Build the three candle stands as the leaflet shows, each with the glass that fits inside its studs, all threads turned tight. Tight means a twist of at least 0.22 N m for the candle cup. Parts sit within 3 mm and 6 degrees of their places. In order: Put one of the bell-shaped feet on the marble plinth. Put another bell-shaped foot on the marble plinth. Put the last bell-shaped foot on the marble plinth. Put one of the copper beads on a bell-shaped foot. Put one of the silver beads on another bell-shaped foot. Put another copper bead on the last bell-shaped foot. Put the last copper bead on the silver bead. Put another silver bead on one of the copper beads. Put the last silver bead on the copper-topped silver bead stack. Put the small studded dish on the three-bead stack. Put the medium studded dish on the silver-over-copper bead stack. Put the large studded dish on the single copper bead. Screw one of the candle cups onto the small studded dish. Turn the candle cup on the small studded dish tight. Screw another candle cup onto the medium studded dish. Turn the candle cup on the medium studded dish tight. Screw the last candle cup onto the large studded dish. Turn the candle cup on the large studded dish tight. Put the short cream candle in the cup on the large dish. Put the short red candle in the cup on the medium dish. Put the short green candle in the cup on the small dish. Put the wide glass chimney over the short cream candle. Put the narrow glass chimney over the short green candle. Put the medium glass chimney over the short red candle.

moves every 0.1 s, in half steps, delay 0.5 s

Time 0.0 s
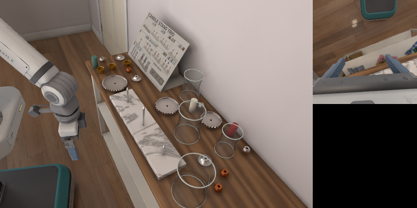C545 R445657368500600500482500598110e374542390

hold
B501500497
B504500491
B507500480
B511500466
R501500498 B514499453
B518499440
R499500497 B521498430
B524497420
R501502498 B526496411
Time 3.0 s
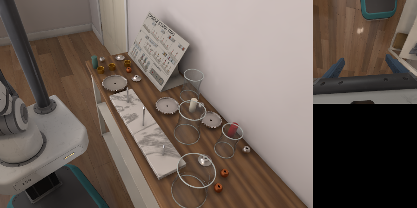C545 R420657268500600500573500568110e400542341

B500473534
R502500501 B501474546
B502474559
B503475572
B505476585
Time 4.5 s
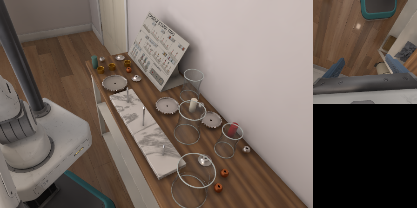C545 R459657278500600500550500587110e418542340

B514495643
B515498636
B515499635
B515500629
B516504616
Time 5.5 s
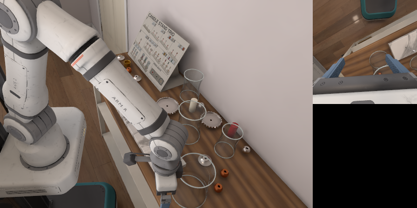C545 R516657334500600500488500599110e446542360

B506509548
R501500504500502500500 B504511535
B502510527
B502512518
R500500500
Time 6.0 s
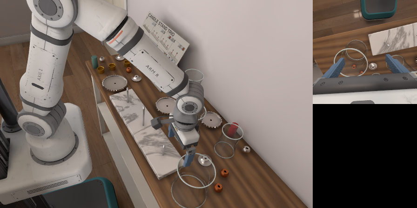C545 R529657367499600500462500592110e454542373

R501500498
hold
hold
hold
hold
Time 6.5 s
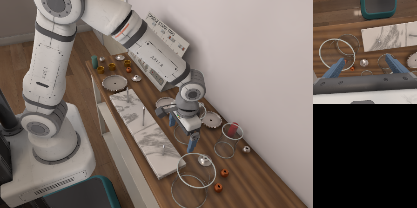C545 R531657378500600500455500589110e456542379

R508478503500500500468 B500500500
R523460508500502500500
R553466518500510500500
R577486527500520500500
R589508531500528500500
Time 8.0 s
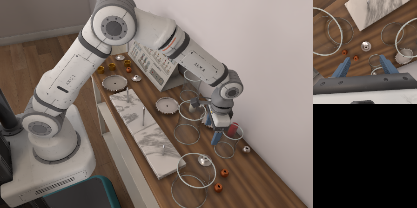C545 R561666388499600500495500600078e481556383

R498558499
R498530499
hold
hold
hold
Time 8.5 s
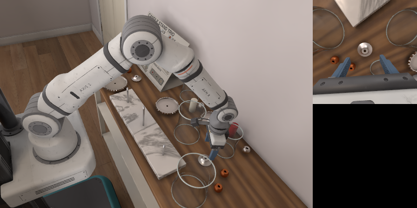C545 R565693390499600500499500600078e496570384

hold
R500526500
R500552500
R500562500
R500550500
R500528500
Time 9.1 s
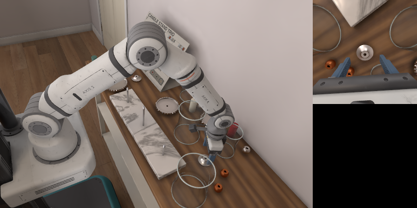C545 R565699390499600500499500600078e500574384

R500510500
hold
hold
R500500500501500498475
hold
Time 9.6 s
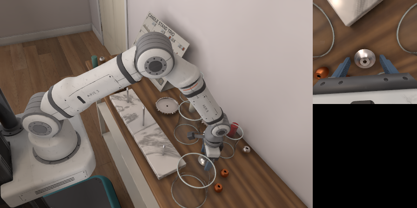C545 R565711390499600500499500600078e505580385

hold
hold
hold
hold
R500494500
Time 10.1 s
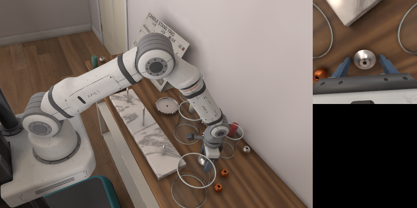C545 R565711390500600500499500600078e505581385

R498470499500500500494
R496442499
R489414500
R480400502
R463398502
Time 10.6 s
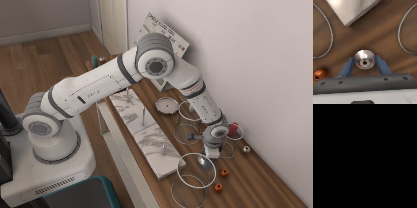C545 R565711390500600500499500600057e505581385

R446408502
R425428502
R408450504
R397470504
R397486504499500502500
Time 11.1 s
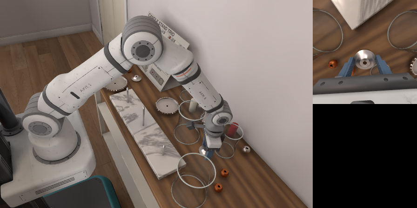C545 R562692390501600500499500600057e496570384

R418506503
R446518502
R474514502
hold
R500500500
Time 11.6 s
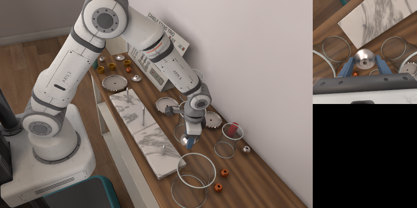C545 R539677390501600500499500600057e476552384

hold
hold
hold
R478504501
R457510502
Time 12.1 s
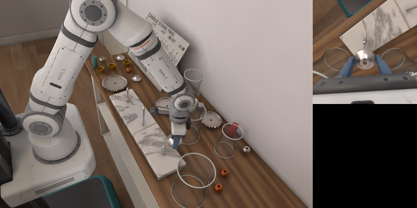C545 R529680391500600500499500600057e470549384

R455520501
R468526501
R482526502
R493522502
R498526499
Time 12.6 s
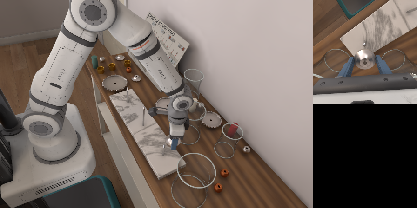C545 R526681391500600500499500600057e470549384

R500538500
R502558501
R500574500
R500566500
R500544500
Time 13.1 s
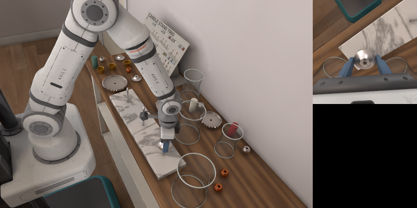C545 R520687391500600500499500600057e471549385

R500518500
R500504500
hold
hold
R500500500500500500521
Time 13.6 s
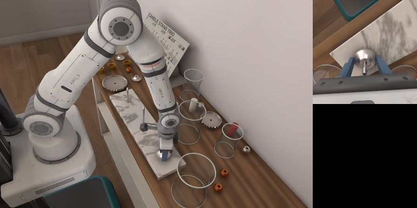C545 R520703391500600500499500600057e483558386

hold
hold
hold
hold
hold
R498486499
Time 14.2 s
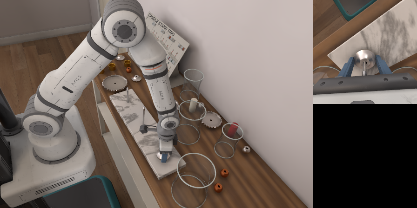C545 R520705391500600500499500600057e486560387

R498460499
R499432502
R498410506499502502500
R498406523499502504500
R496414547500502506500
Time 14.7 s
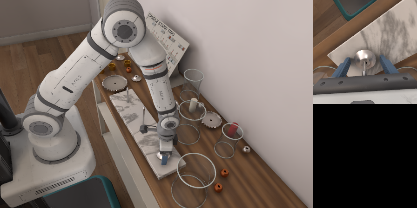C545 R520705391500600500499500600078e486560387

R494434572500504506500
R494460591501504509500
R492482601501504509500
R493500606501504509500
R490510607501504509500
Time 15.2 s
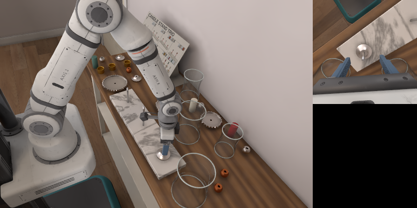C545 R520687393499600500500500600078e471549386

R490516607501504509500
R491518605503506510500
R488518606502506511500
R485516605502504511500
R480518605503504510500
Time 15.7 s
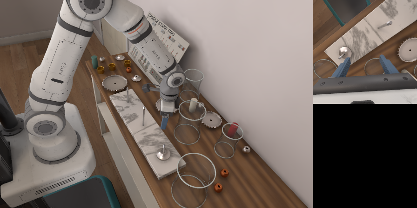C545 R518677417492600500503501600078e465548396

R476518604503506510500
R475518603502506511500
R471516602502506511500
R467516601503506510500
R463516599503506510500
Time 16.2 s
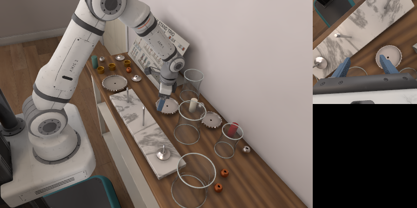C545 R515681446483599500508501600078e471555410

R459518598503504510500
R458518597503504510500
R456516597503506510500
R454516596504506508500
R456518595502504507500
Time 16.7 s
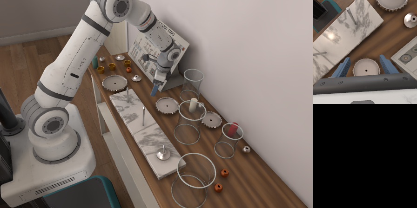C545 R507685473474597503513501599078e473564426

R456522595502502507500
R457526593502504507500
R462530578502504505500
R474532557503502503500
R487526531
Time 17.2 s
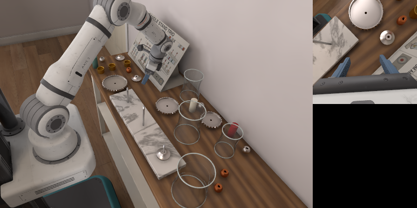C545 R495689499466594506517500598078e471574440

R495512513
hold
hold
R501500498
hold
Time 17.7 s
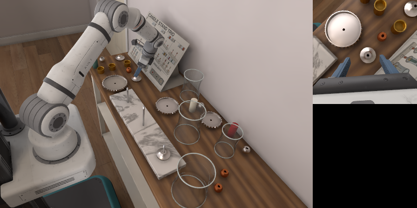C545 R485697521462592507519501598078e468587453

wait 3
R496524499
R491550501
R491560501
R496550501
R499530497
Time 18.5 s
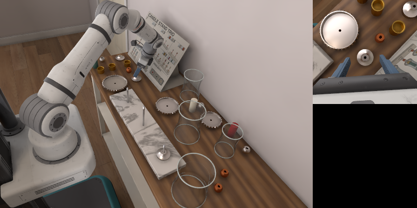C545 R484698523462592508520500598078e468588454

R500510500
hold
hold
R500500500500500500475
hold
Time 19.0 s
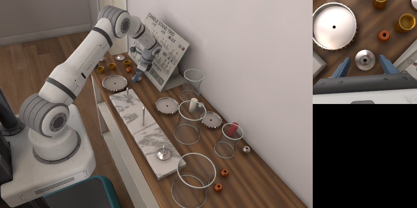C545 R483709523462592507520500598078e469594457

hold
hold
hold
hold
R501494498
R500474494500500500496
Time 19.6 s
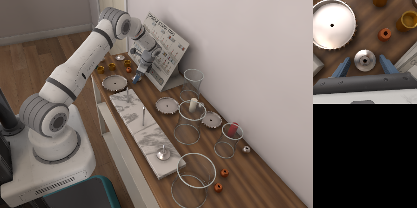C545 R483711523462592508520500598075e469595458

R503450486
R508434465
R516428442
R520432424
R521440416499500502500
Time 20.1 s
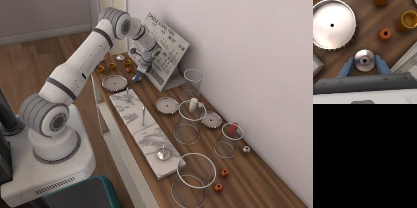C545 R483710523462592508520500598056e469595457

R522448412
R523452410
R523456409
R523456409
R523456409
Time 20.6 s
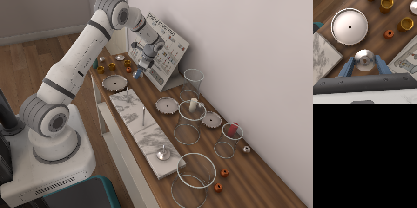C545 R486694511462592508520499598056e469580448

R523456409
R523456409
R524456407
R524458407
R524460407
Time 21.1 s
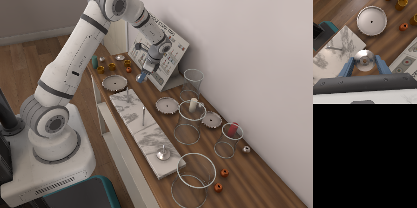C545 R492682487461592508520500598056e469565431

R526462407
R525468411
R518486430
R513502451
R506506477
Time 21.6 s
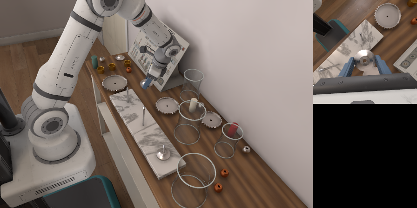C545 R499670463461592508520500598056e467554415

R503502492
hold
hold
hold
hold
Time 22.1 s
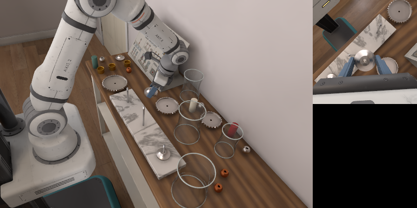C545 R504665443461592508520500598056e466549403

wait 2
R487502483
R475506464
R468508453
R469512455
R477522469
R488526481
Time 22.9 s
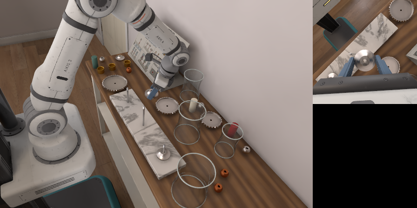C545 R504665442461592508520500598056e466550403

R496524492
R499524497
R500540500
R500560500
R500578500
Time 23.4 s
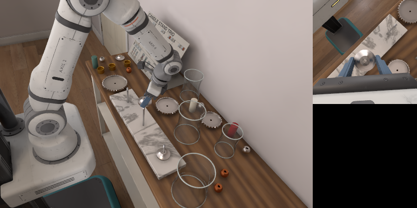C545 R497669432461592508520500598056e463547399

R500586500
R500588500
R500584500
R500566500
R500542500
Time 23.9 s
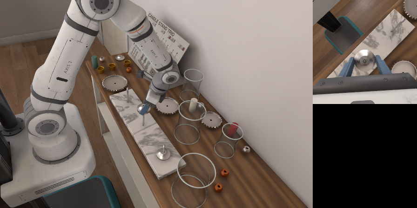C545 R497679431461592508520500598056e469551402

R500520500
hold
hold
R500502500500500500522
hold
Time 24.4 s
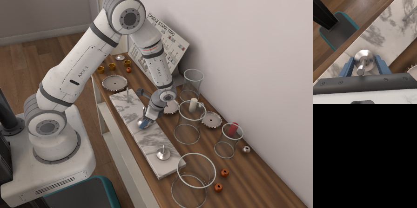C545 R497702431461592508520500598056e484563408

hold
hold
hold
hold
R500484500
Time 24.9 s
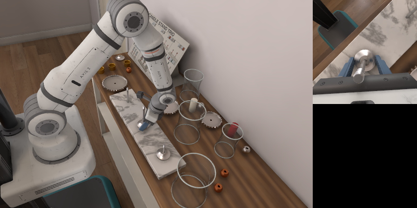C545 R497704431461592508520500598056e485565409

R500458500
R498430499
R498408499
R499396502
R498394506
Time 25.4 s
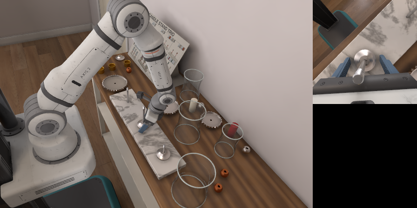C545 R497704431461592508520500598078e486565409

R491406525500502500500
R483426554500504500500
R476454581499506502500
R473478596499508502500
R471496602501508503500
